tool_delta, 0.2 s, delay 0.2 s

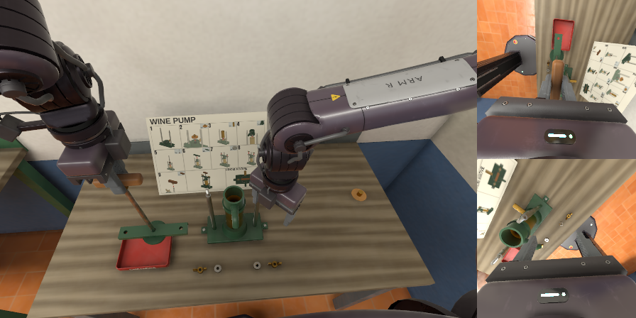R 81 506 264, 0 100 -1, 76 -1 -65, 80. L -216 351 238, 0 100 0, -8 0 100, 19. Base. Head -10 50. Camera 781, 0 77 64, 100 0 0

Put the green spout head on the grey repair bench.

R492405507501500500500 L500499497500500500481 B500500500
